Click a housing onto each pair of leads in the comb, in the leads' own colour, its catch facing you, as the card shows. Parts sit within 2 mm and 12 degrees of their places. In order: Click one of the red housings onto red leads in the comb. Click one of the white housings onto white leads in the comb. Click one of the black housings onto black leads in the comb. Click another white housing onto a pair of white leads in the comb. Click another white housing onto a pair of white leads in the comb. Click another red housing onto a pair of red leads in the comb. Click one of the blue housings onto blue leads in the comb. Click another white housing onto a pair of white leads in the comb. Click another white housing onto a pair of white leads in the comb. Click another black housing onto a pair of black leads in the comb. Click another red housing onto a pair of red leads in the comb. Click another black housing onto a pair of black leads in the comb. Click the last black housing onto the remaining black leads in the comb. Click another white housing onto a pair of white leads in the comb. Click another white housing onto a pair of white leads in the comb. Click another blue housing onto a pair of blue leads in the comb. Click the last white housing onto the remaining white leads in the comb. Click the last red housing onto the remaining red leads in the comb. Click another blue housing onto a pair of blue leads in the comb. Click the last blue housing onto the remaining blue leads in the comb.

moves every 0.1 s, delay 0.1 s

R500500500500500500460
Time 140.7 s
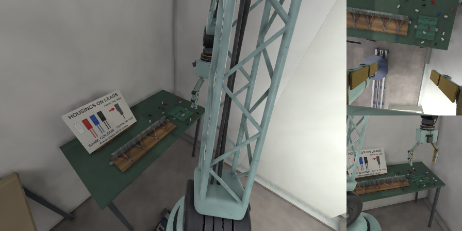C540 R546615425500600500564500577176e535451339

R498498505501500500460
R496494512503499501460
R492497523506499505500
R489504535510500511460
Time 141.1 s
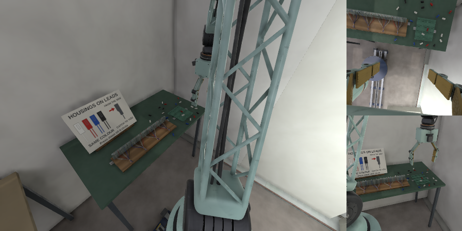C540 R545614428499600502564499577158e534451339

R487514543513500514460
R487519545514500515460
R487522545514500514460
R488525547514501514460
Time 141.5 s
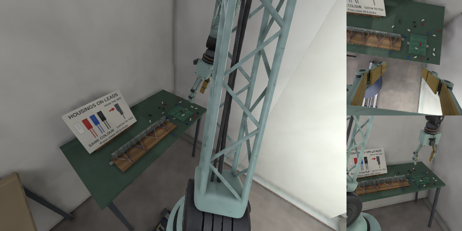C540 R540619445482597517564499577120e539455346

R487529547513501513460
R488532546513501513460
R488534546512501513460
R489535544512501513460
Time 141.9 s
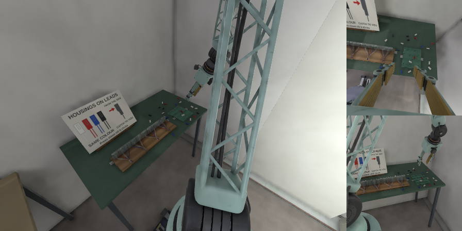C540 R534632464467589530565498576063e545464362

R488536542512502513463
R489538539513503514500
R491539537513504514500
R493541535514504513500
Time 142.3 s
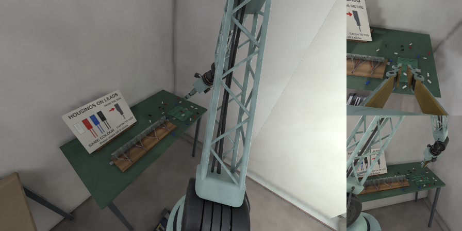C540 R529647480453578542566500575019e552479381

R493544533514505513500
R493548530513505511500
R494551527511505508500
R494549521508504505500
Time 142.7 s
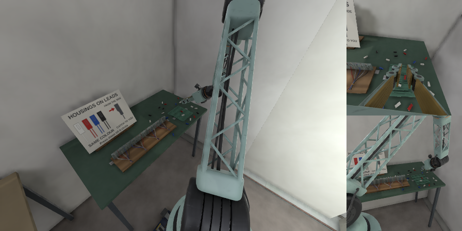C540 R526665493444562555570499572019e560501400

R495546515504503503500
R497538509502502502500
R498531506501501501500
R500522503500501501500
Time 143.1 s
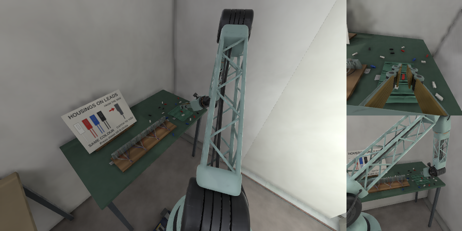C540 R524683499443557559571499570019e562521413

R500514501
R500507500
hold
hold
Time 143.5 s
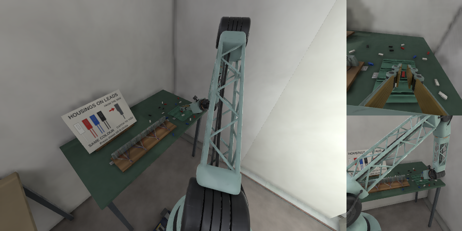C540 R524688500443557559572500570019e563527417

hold
R501506500
R501512500
R501514500
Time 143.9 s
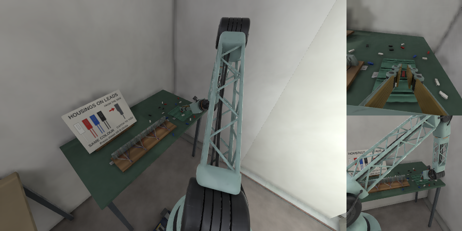C540 R524690500443557559572500570019e563527417

R500511501
R500508500500500499500
R500507500
hold
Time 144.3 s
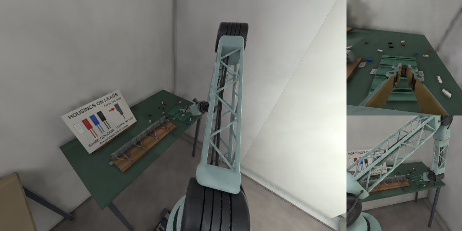C540 R524694500443557559572500570019e564532419

R500502500500500500481
hold
R500500500
hold
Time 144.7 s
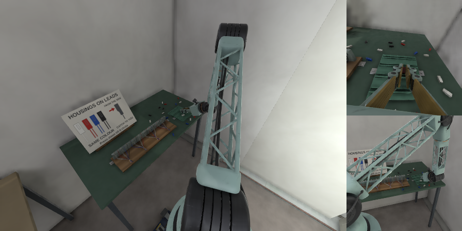C540 R524695500443557559572500570010e564533419

hold
R500497500
R500493500
R498485498498499500500
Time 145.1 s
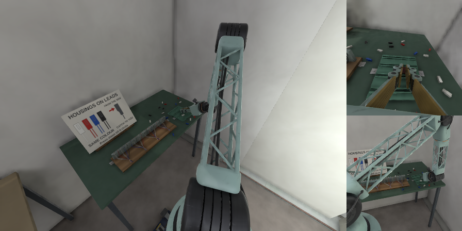C540 R524694500443557559572500570010e564532419

R494478495495498501500
R486473490489495501500
R480471485484493500500
R475474482481491497500
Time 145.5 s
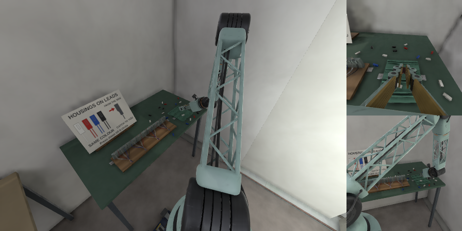C540 R520685497440561551569507572010e561524415

R473478479481491495500
R471482478481492494500
R470484477481493492500
R467484476481493490500
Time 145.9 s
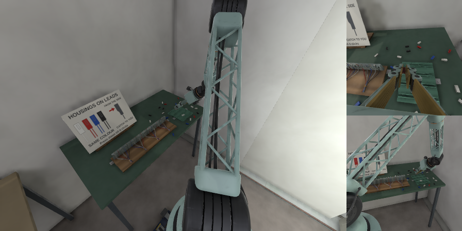C540 R509676488440575528563522575010e551510409

R465487474481493488500
R465489474482493487500
R465491474483493486500
R465492475483493484500
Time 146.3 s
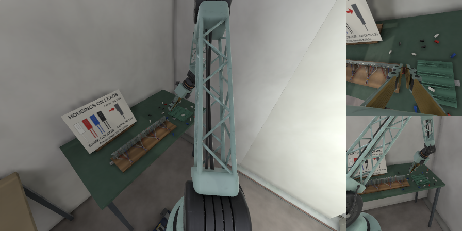C540 R495671478452587504560530574010e535502405

R465495474483493481500
R466497475483493479500
R466499475484493475500
R466501476485493473500
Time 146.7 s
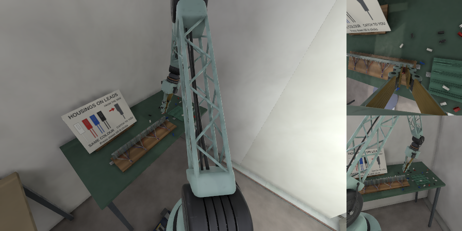C540 R481668468476595480562531572010e514501404

R468503476488494470500
R471505478490494469500
R476506482493494471500
R480507486495495474500
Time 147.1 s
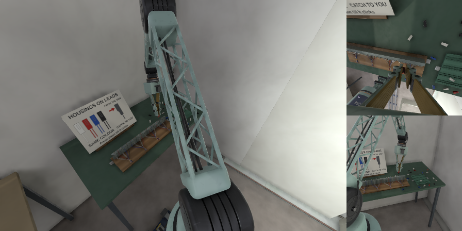C540 R469669459515593465566517573010e487509405

R486508489497496479500
R490509492498497484500
R493509495499498489500
R496507496499499493500
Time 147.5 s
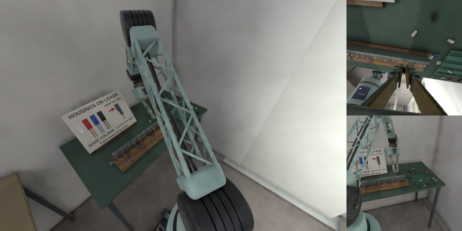C540 R464672454540584463565502576010e468521406

hold
hold
R500500500
hold
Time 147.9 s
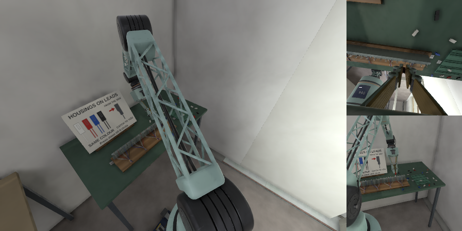C540 R463673454544582463564500577010e464525406

R500501500
R500504500501499499500
R500507500
R500509500
R500508500500499500500
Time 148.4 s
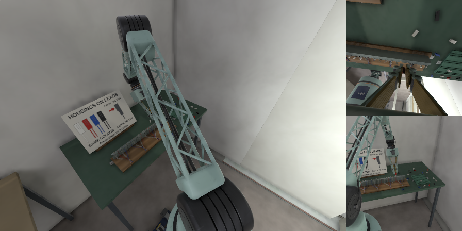C540 R463675454545582464564499577010e463525406

R500507500
R499506500
hold
R500501500
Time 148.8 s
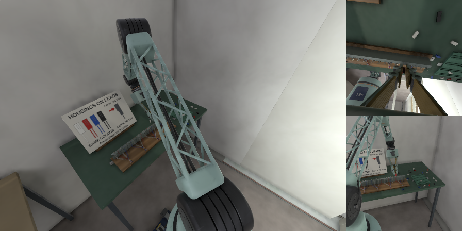C540 R463678454545582464563499578010e462527407

hold
hold
R500505500
R500510500
